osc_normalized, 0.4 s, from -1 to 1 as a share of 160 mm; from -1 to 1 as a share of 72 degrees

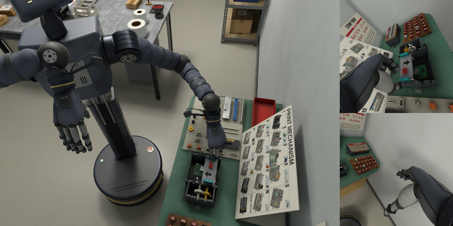R 434 74 476, 0 0 -100, 100 0 0, 96, tips 15 -12 123, 21 106 124, 4 106 125, -13 107 122, -28 104 102. L 414 483 121, 9 -2 -100, -99 8 -9, 27, tips 15 -26 125, 24 -68 126, 6 -68 125, -10 -41 64, -21 -39 59. Base. Camera 861 269 1020, -61 7 -79, 22 97 -8

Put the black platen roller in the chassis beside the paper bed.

[0.000, 0.000, 0.000, 0.000, 0.000, 0.000, -1.00, 0.000, 0.000, 0.000, 0.000, 0.000, 0.000, 0.000, 0.000, 0.000, 0.000, 0.000, 0.000, 0.000, 0.000, 0.000, -0.630, 0.287, -0.072, 0.001, 0.002, 0.302, 0.42, 0.000, 0.000, 0.000, 0.000, 0.000, 0.000, 0.000, 0.000, 0.000, 0.000, 0.000, 0.008, 0.000, 0.000, 0.000, 0.000, 0.000, 0.000]
